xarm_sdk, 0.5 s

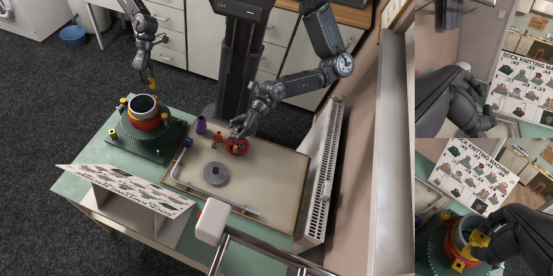R 437 -240 272, 1 18 -98, 100 -2 1, 21, tips 13 22 104, 20 56 106, 5 56 105, -9 35 47, -18 35 43. L 551 144 282, 37 -73 -57, -89 -45 1, 8, tips 14 -25 91, 15 -54 92, 5 -37 62, -8 -34 55, -18 -33 50. Base. Camera 1046 237 981, -52 -18 -83, -38 92 4
right.set_servo_cartesian([436.8, -239.6, 271.9, 179.6, -10.4, 89.2])
right.set_gripper_position(222)
right.move_thumb(13.1, 22.4, 104.3)
right.move_index(19.6, 55.9, 105.5)
right.move_middle(5.3, 56.1, 105.3)
right.move_ring(-8.7, 35.2, 47.2)
right.move_little(-18.1, 34.8, 43.2)
left.set_servo_cartesian([551.0, 143.9, 281.5, 179.4, -55.1, -62.6])
left.set_gripper_position(85)
left.move_thumb(14.5, -24.6, 91.0)
left.move_index(14.7, -53.9, 91.8)
left.move_middle(5.4, -36.6, 62.5)
left.move_ring(-8.5, -33.8, 55.4)
left.move_little(-18.3, -33.0, 49.6)
base.move(0.0, 0.0, 0.0)

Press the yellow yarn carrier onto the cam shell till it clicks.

right.set_servo_cartesian([431.0, -248.4, 243.6, 179.7, -10.2, 89.2])
right.set_gripper_position(65)
right.move_thumb(15.9, 50.5, 92.6)
right.move_index(17.7, 40.1, 100.3)
right.move_middle(4.6, 41.3, 99.2)
right.move_ring(-8.8, 35.4, 46.8)
right.move_little(-17.7, 34.8, 43.3)
left.set_servo_cartesian([551.6, 144.1, 281.2, 179.3, -55.1, -62.5])
left.set_gripper_position(82)
left.move_index(14.8, -53.8, 92.1)
left.move_middle(5.4, -36.6, 62.7)
left.move_ring(-8.5, -34.2, 55.1)
left.move_little(-18.1, -33.0, 49.6)
